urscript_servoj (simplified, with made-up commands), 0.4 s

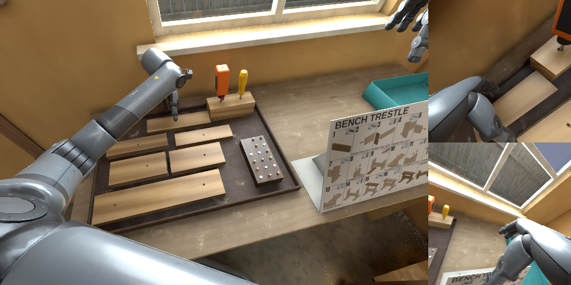R joints 73 73 -32 96 -105 94 -145, 570 -209 1290, 0 0 -100, 100 0 0, 96, tips 17 -13 122, 29 106 123, 6 107 125, -18 107 121. L joints 30 43 -23 88 40 -91 52, 603 323 918, -35 -20 -92, -81 -44 40, 87, tips 17 3 124, 28 -100 125, 6 -103 125, -17 -98 121. Torso joints 715. Base. Camera 122 20 1461, 57 17 -80, 29 -96 0
right: servoj([1.2755, 1.2695, -0.5630, 1.6675, -1.8241, 1.6427, -2.5353])
right: rq_move(0)
right: set_thumb([0.017, -0.013, 0.122])
right: set_index([0.029, 0.106, 0.123])
right: set_middle([0.006, 0.107, 0.125])
right: set_ring([-0.018, 0.107, 0.121])
left: servoj([0.5191, 0.7432, -0.4018, 1.5412, 0.6954, -1.5962, 0.9113])
left: rq_move(23)
left: set_thumb([0.017, 0.003, 0.124])
left: set_index([0.028, -0.100, 0.125])
left: set_middle([0.006, -0.103, 0.125])
left: set_ring([-0.017, -0.098, 0.121])
set_torso([0.715])
set_base([0.000, 0.000, 0.0000])

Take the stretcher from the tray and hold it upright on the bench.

left: servoj([0.3221, 0.7990, -0.4180, 1.7512, 0.4280, -1.4018, 1.0308])
left: rq_move(44)
left: set_thumb([0.017, 0.000, 0.124])
left: set_index([0.028, -0.094, 0.125])
left: set_middle([0.006, -0.096, 0.125])
left: set_ring([-0.017, -0.095, 0.121])
set_base([0.000, 0.000, 0.0002])
